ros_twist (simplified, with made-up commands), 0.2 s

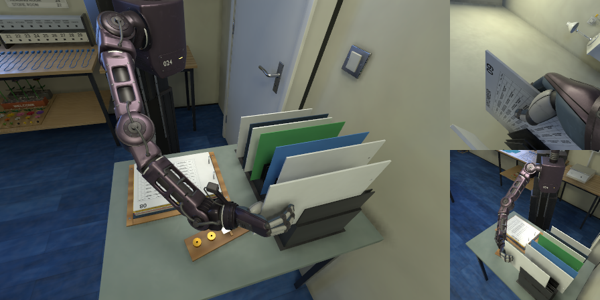R 689 -223 257, 46 86 24, 84 -50 19, 12, tips 12 27 104, 17 52 105, 3 52 105, -10 52 102, -23 53 92. Base. Camera 703 -518 660, -39 61 -70, 81 59 6

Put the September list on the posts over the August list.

twist: {linear: {x: 0.008, y: 0.008, z: 0.001}, angular: {x: 0.00, y: 0.00, z: 0.00}}
gripper: {position: 0.004}
thumb: {thumb_x: 0.000, thumb_y: 0.000, thumb_z: 0.000}
index: {index_x: 0.000, index_y: -0.007, index_z: 0.000}
middle: {middle_x: 0.000, middle_y: 0.000, middle_z: 0.000}
ring: {ring_x: 0.000, ring_y: 0.000, ring_z: 0.000}
little: {little_x: -0.001, little_y: -0.005, little_z: 0.000}
cmd_vel: {linear: {x: 0.000, y: 0.000}, angular: {z: 0.00}}
